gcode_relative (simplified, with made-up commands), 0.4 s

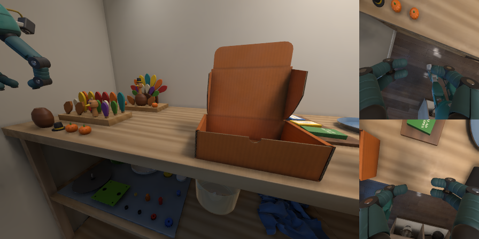R 387 -468 1059, 18 1 -98, 2 -100 -1, 42, tips 0 -30 130, 12 29 130, -12 29 130. L 453 319 1068, 18 0 -98, 0 -100 0, 42, tips 0 30 129, 12 -29 130, -12 -29 130. Base. Head 0 17. Camera 201 0 1080, 96 0 -29, 0 -100 0

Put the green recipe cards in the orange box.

T1 G91 G1 X0.0 Y0.0 Z0.0 A0.0 B0.0 C0.0 S42.6
T2 G91 G1 X0.0 Y0.0 Z0.0 A0.0 B0.0 C0.0 S42.6
M100 (base) 34.9 -56.2 10.5
